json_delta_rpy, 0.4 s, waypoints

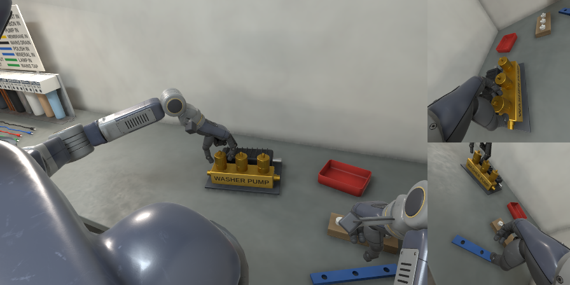R 448 -342 96, 0 0 -100, 84 54 0, 27, tips 15 25 124, 23 67 126, 6 68 126, -10 41 66, -21 39 59. L 595 90 102, 0 1 -100, -73 68 1, 43, tips 15 -18 124, 24 -76 125, 6 -76 125, -10 -40 66, -22 -39 59. Base. Camera -1 -333 594, 69 51 -51, 54 -84 -11

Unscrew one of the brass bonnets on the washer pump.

{"right": {"position": {"x": 0.1, "y": -0.5, "z": -0.4}, "rotation": {"roll": 0.1, "pitch": 0.0, "yaw": -0.2}, "grip": 0.29, "thumb": {"thumb_x": -0.4, "thumb_y": 0.6, "thumb_z": 0.9}, "index": {"index_x": 0.0, "index_y": 0.6, "index_z": 0.0}, "middle": {"middle_x": 0.0, "middle_y": -0.2, "middle_z": 0.1}, "ring": {"ring_x": 0.0, "ring_y": 0.0, "ring_z": 0.1}, "little": {"little_x": -0.3, "little_y": -0.2, "little_z": 0.0}}, "left": {"position": {"x": 0.7, "y": -0.4, "z": 0.1}, "rotation": {"roll": -0.4, "pitch": -0.2, "yaw": -42.6}, "grip": 0.35, "thumb": {"thumb_x": 0.0, "thumb_y": -5.0, "thumb_z": 0.0}, "index": {"index_x": 0.0, "index_y": 5.0, "index_z": 0.0}, "middle": {"middle_x": 0.0, "middle_y": 5.0, "middle_z": 0.0}, "ring": {"ring_x": -0.1, "ring_y": -0.5, "ring_z": 0.2}, "little": {"little_x": 0.1, "little_y": 0.0, "little_z": 0.0}}, "base": {"forward": -0.1, "left": 0.0, "turn_left": 0.0}}
